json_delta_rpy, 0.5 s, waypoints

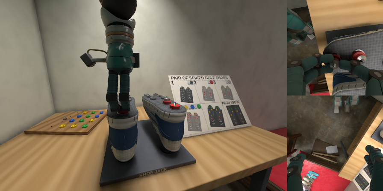R 412 -152 347, 0 0 -100, 1 100 0, 126, tips 0 -75 146, 12 74 147, -12 74 147. L 295 268 178, 0 1 -100, 65 76 1, 8, tips 0 15 129, 12 -11 130, -12 -10 129. Base. Head 46 11. Camera 171 66 258, 68 70 -19, 72 -70 0

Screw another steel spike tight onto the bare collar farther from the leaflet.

{"right": {"position": {"x": -0.1, "y": 0.6, "z": -0.2}}, "left": {"position": {"x": -0.7, "y": -0.1, "z": -0.5}, "rotation": {"roll": -0.4, "pitch": 0.4, "yaw": -63.5}, "grip": 0.00, "thumb": {"thumb_x": 0.0, "thumb_y": -5.3, "thumb_z": -2.4}, "index": {"index_x": 0.0, "index_y": 3.3, "index_z": -1.6}, "middle": {"middle_x": 0.0, "middle_y": 3.4, "middle_z": -1.7}}, "base": {"forward": 0.0, "left": 0.1, "turn_left": 0.0}}
